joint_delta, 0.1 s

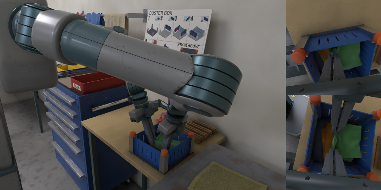R joints 70 63 -105 116 73 -48 -46, 478 -290 907, 7 31 -95, 98 17 13, 4. L joints 83 -9 -122 95 -120 50 39, 465 -215 907, 17 -27 -95, 98 16 13, 4. Torso joints 877. Base. Camera -32 -847 1428, 54 77 -36, 82 -57 1

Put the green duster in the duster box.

R479514495519453522521496 L471497507513448538529501 B500500500
